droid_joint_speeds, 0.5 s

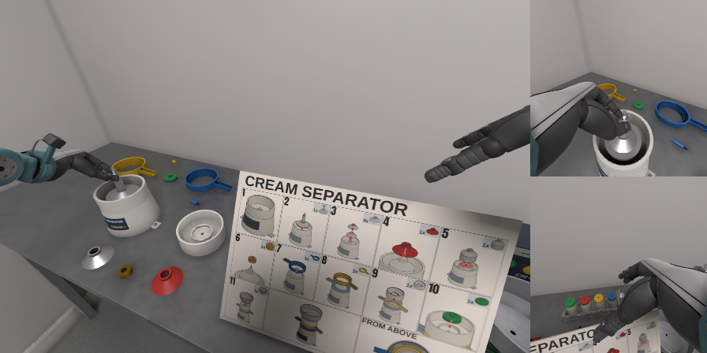R joints 103 52 -45 137 69 -115 124, 467 -212 341, 44 44 -78, 71 -71 0, 96, tips 15 -12 123, 21 106 124, 4 106 125. L joints 43 73 -18 96 66 -53 66, 609 460 164, 41 -49 -77, -78 -63 -1, 4, tips 18 -35 124, 15 -62 125, 6 -45 63. Torso joints 212. Base. Head 6 35. Camera 196 9 483, 81 9 -57, 11 -99 0

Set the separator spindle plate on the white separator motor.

[0.00, 0.00, 0.00, 0.00, 0.00, 0.00, 0.00, 0.00, 0.000, 0.000, 0.000, 0.000, 0.000, 0.000, 0.000, 0.000, 0.000, 0.06, -0.04, 0.00, -0.14, 0.25, -0.01, -0.37, 1.00, -0.003, 0.000, 0.000, 0.000, 0.000, 0.000, 0.000, 0.000, 0.000, 0.000, 0.000, 0.000, 0.000, 0.00, 0.00]
